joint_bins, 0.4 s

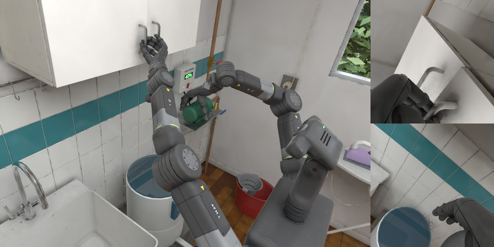R joints 139 44 -103 90 -81 86 -135, 481 -225 1387, 0 0 -100, 100 0 0, 96, tips 15 -12 123, 21 106 124, 4 106 125, -13 107 122, -28 104 102. L joints 128 -5 -108 39 8 -3 16, 674 -126 1634, 92 -3 40, 3 100 0, 0, tips 14 -44 123, 21 -50 125, 4 -47 124, -13 -56 121, -28 -86 110. Torso joints 396. Camera 7 585 1905, 45 -72 -52, -81 -58 10

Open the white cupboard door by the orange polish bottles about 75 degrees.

127 128 128 126 128 127 126 255 128 128 128 128 128 128 128 128 128 128 128 128 128 128 128 125 172 162 197 115 129 121 0 128 128 128 128 128 128 128 128 128 128 128 128 128 127 128 128
